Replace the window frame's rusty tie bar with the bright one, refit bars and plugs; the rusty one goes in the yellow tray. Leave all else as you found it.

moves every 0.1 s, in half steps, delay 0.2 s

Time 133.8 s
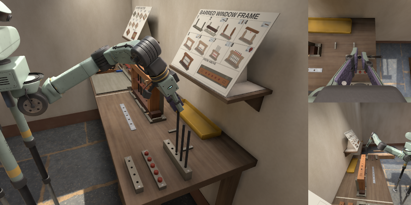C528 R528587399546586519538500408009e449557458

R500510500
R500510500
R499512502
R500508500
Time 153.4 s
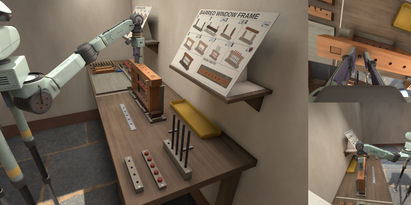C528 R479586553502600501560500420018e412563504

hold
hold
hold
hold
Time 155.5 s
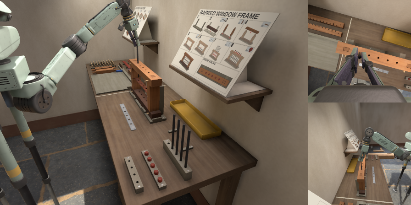C528 R478553552529593522560500420009e397551505

R498416499511500485500
R498416499509500489500
R502420496508500492500e548474462
R505444483e545488471
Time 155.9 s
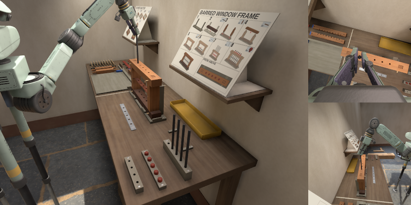C528 R478536552538588529560500420009e397543500

R511470463501502498500e522498488
R516488435500506500500e495508511
R520496409500510500500e487516521
R525502391500512500500e491518518
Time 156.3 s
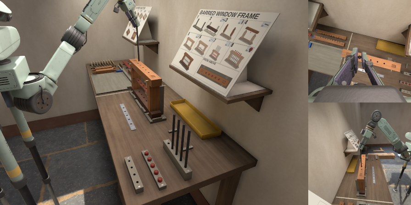C528 R480528545541586529559500419009e402542497

R526504385499514502500e501514509
R527502383497514501500e510508502
R527502381497514501500e517504496
R527504383497514501500e521502491
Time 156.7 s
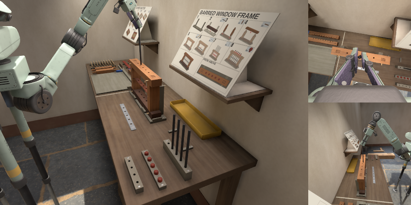C528 R485528522543586526551501414009e401545499

R528504380500514500500e527500487
R529502382500512500500e531498483
R529502382500514500500e535494478
R527502383497514501500e537492474
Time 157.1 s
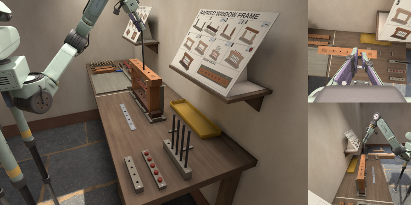C528 R491529497545586523544501410009e406545497

R527502383497512501500e538492470
R527508388500510500500e538494470
R528518386500510500500e539498473
R525536391500508500500e536508480
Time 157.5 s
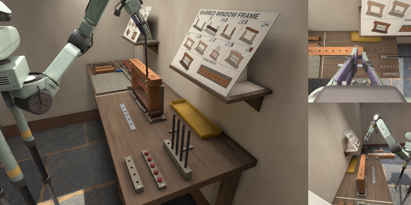C528 R496530474547587518536500407009e414544491

R524552400
R522572410
R519582421498498499500
R517586427e530532500
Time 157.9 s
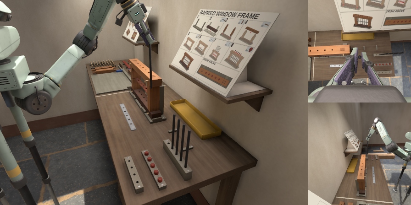C528 R502540452547586517533501406009e422547488

R517588427499496502500e531528493
R515590426499496502500e536526487
R517588427500496500500e537528483
R517588427500496500500e539528479
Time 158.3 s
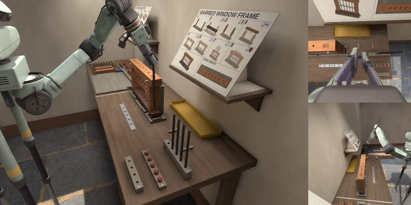C528 R505559437547586518535500406009e429553487

R522588427499496502500e542528472
R538584440e543528470
R553576455498498499500e541530469
R555554477e531524476
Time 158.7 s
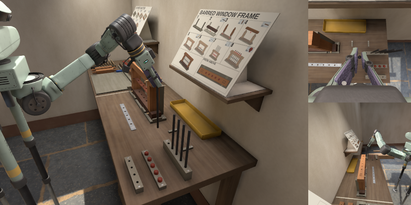C528 R511577423546587520538501407009e438559481

R550536490
R528512501
R510504502500500500500
hold
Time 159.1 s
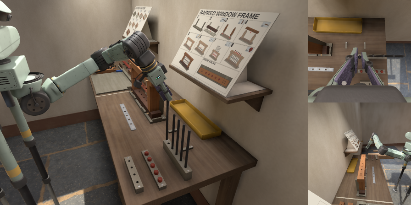C528 R520586419546587519539500408009e443563477

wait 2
R502498496
R501500492
R503502488
R503502488
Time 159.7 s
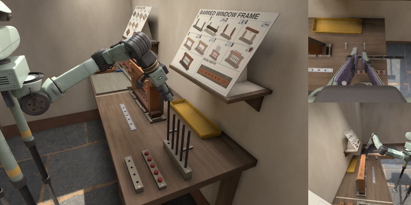C528 R521586419546587519539500408009e443563477

R505502489
R503504493
R500506496
R498508499
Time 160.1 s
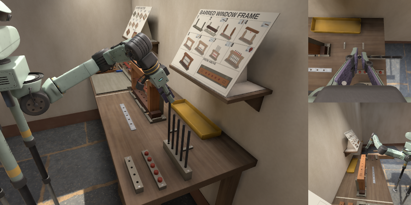C528 R521587416546587520539500408009e444563475

R500508500
R500510500
R500510500
R500508500
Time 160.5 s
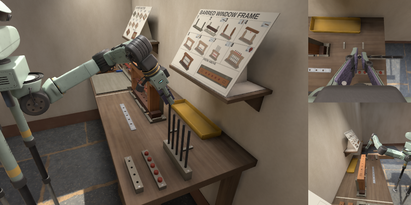C528 R521589416546587519539500408009e445564475

R500504500
hold
hold
R500510500
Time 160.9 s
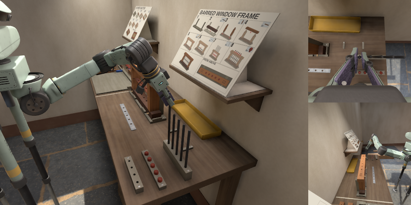C528 R521590416546587519539500408009e445565476

R500522500
R500530500e499510508
R500530500e500510506
R497524501e500510506
R500516500500500500513e501508503
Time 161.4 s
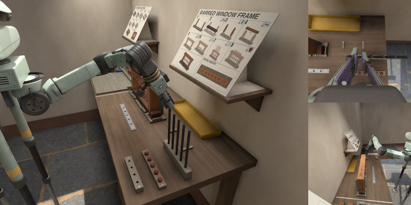C528 R521595416546587519539500408009e445567477

R500508500e499502502
hold
hold
R500496500
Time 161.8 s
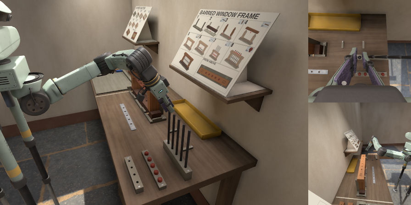C528 R521598416546586519539500408020e445568477

R499480502
R493462506502502501500
R481460520504504500500
R466470540509508499500
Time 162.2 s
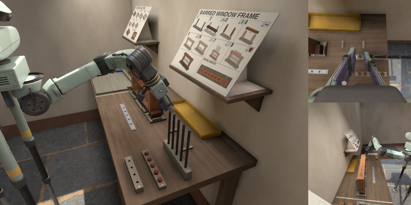C528 R521595417546587520539500408022e444566477

R448486563514512502500e453490556
R433494578518516503500e437490569
R425496588520518504500e426494575
R424498590521518502500e422502574
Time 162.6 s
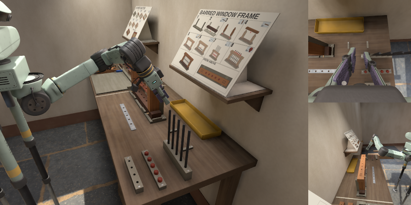C528 R513590426547585523532507406022e435564487

R425498588520518504500e420506569
R425498588520518504500e415510564
R426500591522518505500e408510559
R429504592524516504500e394494552
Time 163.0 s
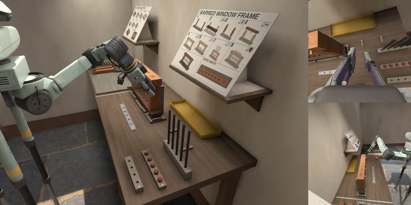C528 R497589444550582528519521404022e418565502

R438512593531514504500e390478537
R447516591535510504500e402482527
R463524584539506505500e429490516
R478530575539502505500e453492509
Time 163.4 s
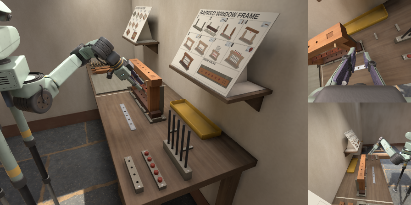C528 R483591463552576538508540409022e396563511

R490534567539500505500e469488502
R494534562538500503500e485498500
R494536560540498503500e492500503
R495534559538498503500
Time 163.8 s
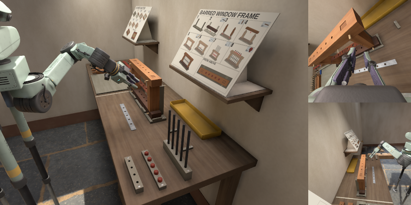C528 R479597479551565557505564423022e388562513

R494534560540498503500
R494534560540498503500
R495534559540500503500
R497534559540500503500
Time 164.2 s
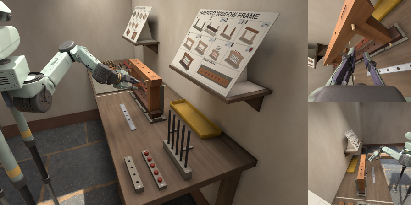C528 R478604491549548573504582443022e387561512

R497534559539500501500e511506500
R495534559539498501500e511526509
R495534559538498503500e510538513
R497534559538498503500
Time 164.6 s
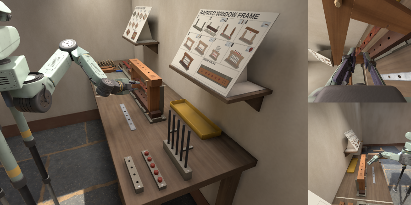C528 R477611504548526584502595469022e389562512

R502534564533500503500e510524506
R507534566529500503500e501540513
R513528562519500501500e495538513
R518520546e494524508
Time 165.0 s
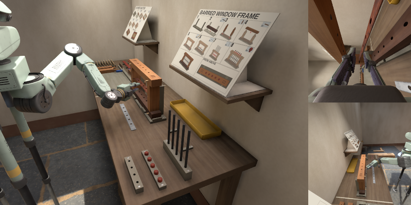C528 R477618516547505588500600494022e390569515

R512508524
R503504508
R500502500500500500500
hold
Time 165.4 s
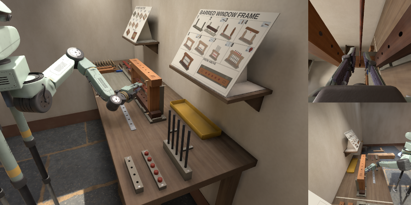C528 R480621525547500588500600500022e390572516

hold
R508498512
R513500525
R517500533
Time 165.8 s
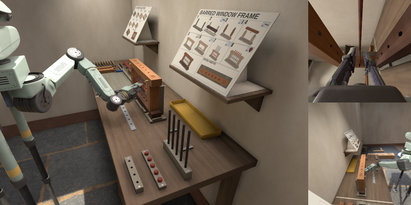C528 R480622525547500588500600500022e390572516

R517502533
R516500530
R513500525
R508500516
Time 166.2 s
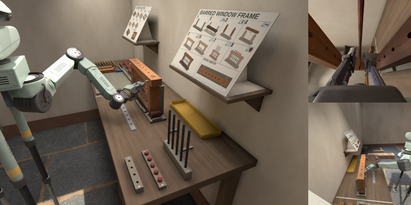C528 R483622531547500588500600500022e389573516

hold
hold
R501500498500500500478
hold
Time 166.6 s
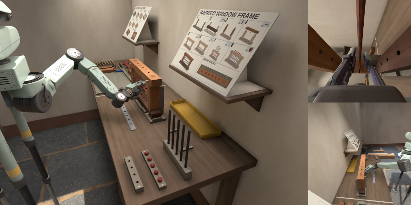C528 R485622534547500588500600500022e389573516

R500500500
hold
hold
hold
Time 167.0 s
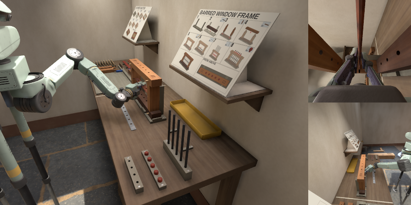C528 R485622534547500588500600500005e389573516

hold
hold
hold
hold
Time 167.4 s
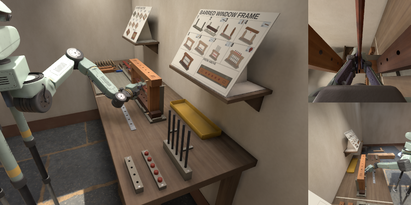C528 R485622534547500588500600500005e389573516

R480498492e493486497
R459498483e478490500
R445500477e455512510
R441498476e447522513
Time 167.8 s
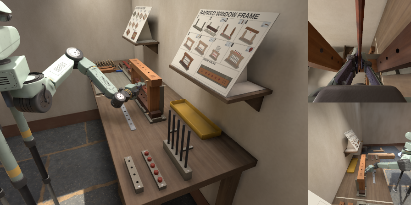C528 R481622532547500588500600500005e387571516

R439496475500500500500
R443492474499500502500
R457470478497498507500
R475446481494498515500e450474495
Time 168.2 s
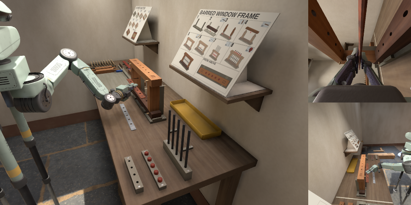C528 R469621527548501588499600500005e377573517

R493414484490498524500e443474492
R504396486488500530500e446472489
R512386481486500533500e470476490
R520388473486500533500e498468488
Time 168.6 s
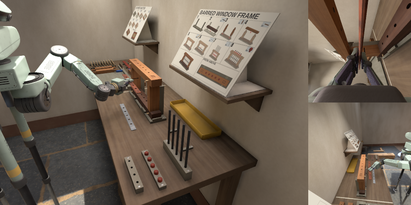C528 R466606524545514588483598493005e366567516

R537402457488502530500e542454483
R555418440490502524500e578444478
R567436426492500520500e603448476
R573448422492500518500e611454468
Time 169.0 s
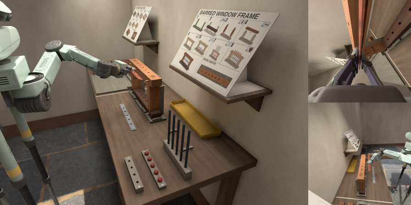C528 R473586515540532586462591484005e373558512

R574454420493500517500e609460461
R576456421494502515500e608466454
R577466424495502513500e602474451
R575480429496502509500e594484450
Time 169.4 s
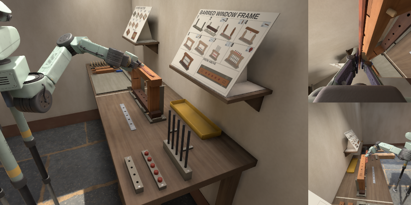C528 R488576499535542584450584479005e396550504

R573492433e588492450
R574500435499502502500
R573506439
R575510440
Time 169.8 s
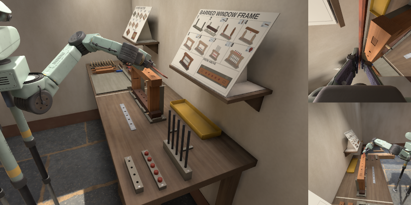C528 R504574485533545583446581478005e415548494

R575510440
R572512441e569514442
R564524449e558516448
R552536463
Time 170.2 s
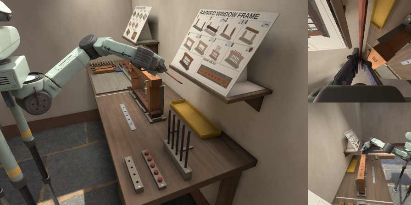C528 R519576473533545583446581477005e431551482

R535552484
R525564502498502499500
R532574517498506504500
R545582527496508509500e517540507
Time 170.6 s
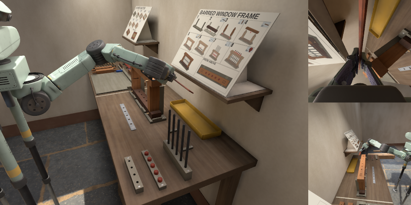C528 R528587468534545583446581478005e439557477

R555586534495510511500e520544504
R560590538495510511500e521550502
R560590538495512511500e522552500
R562590539495512513500e524554495
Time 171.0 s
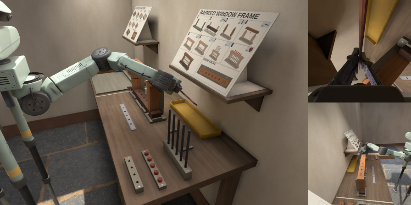C528 R538604475535550579438576479005e444566478

R562588539494512515500e526556489
R560590542493510517500e530558480
R557588545493508521500e533560468
R553582546493504523500e538560451
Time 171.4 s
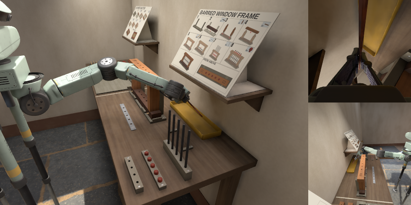C528 R551624483534557575429567481005e449578475

R542566539493502521500e533554447
R527546529496502516500e529536451
R514520514499502508500e514518471
R505504504498502504500
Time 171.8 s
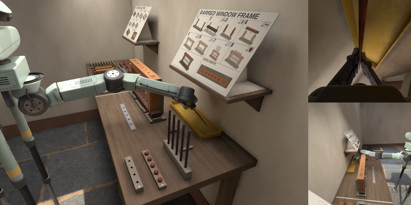C528 R560638491525565572419555479005e456589464

hold
hold
R498510499
R500524500
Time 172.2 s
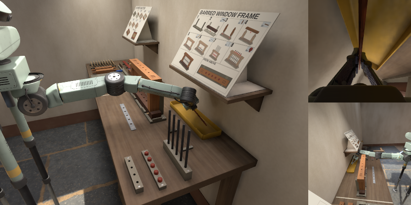C528 R561639492525565571418553480005e457590463

R500534500
R500534500
R498534499
R500530500
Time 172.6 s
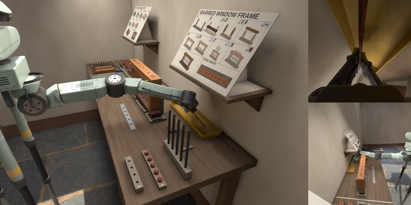C528 R561645492525565572418553480005e457593463

R500516500
hold
hold
hold
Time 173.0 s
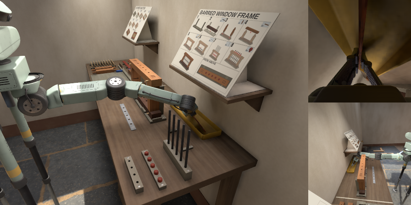C528 R561650492525565571418553480005e457596462

R500496500500500500516
R500492500
R500490500
R499490497
R496478490
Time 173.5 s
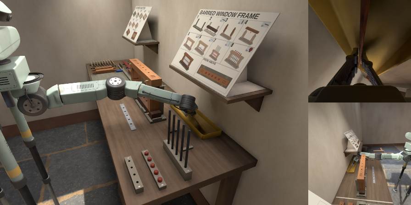C528 R561649492525565572418553480015e457595462

R491462479499500497500
R479450467496500494500
R460450462493498491518e472446553
R434452455489498485500e455444579
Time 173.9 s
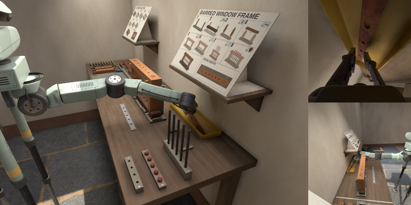C528 R559643489526565571418554480022e455591466

R416458452486498481500e443450587
R404464449486498481500e438458582
R400474448491496485500e449470561
R398492447497494492500e462478540
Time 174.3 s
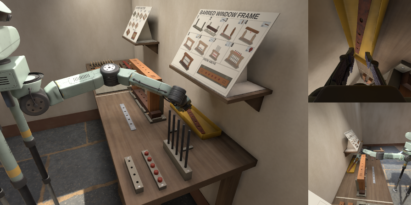C528 R545633479533567566426562475039e444580483

R396504448501492498500e475484524
R395516450503490503500e486492514
R395520455503490508500e493482501
R392524468499492513500e481470509
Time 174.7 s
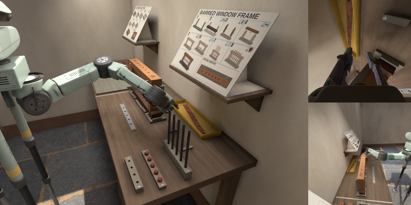C528 R524631469535566566430566472040e438576490

R392520490491496516500e462476530
R402516518479500519500e435492558
R417510537470504520500e413502574
R430506549466506520500e400508575
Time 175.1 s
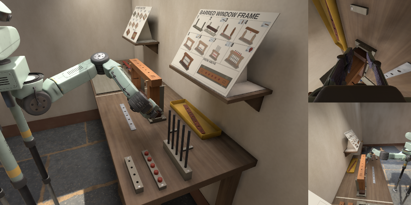C528 R502635464528570566426560468040e430572496

R433504552464508520500
R436504556464508520500
R438504555466508519500
R437504554466508519500
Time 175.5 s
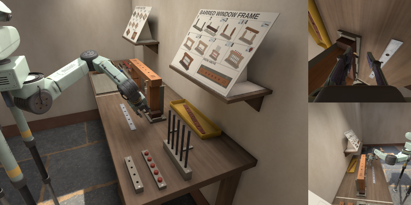C528 R488636474521587546418541460040e408575510

R435502553465508518500e399528534
R437500554465508518500e407530526
R440502551466508519500e423532518
R446508547470508516500e434530512
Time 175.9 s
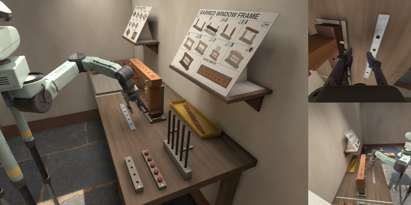C528 R474637485511597522411520458040e388581518

R456516538477506514500
R470528525485504509500
R484538513493502506500
R494528504
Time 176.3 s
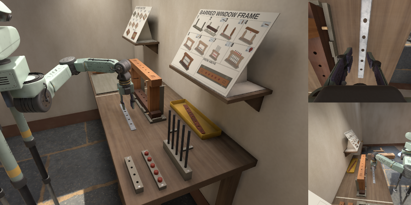C528 R464639494501600502408502461040e377587520

hold
R500500500500500500500
hold
hold
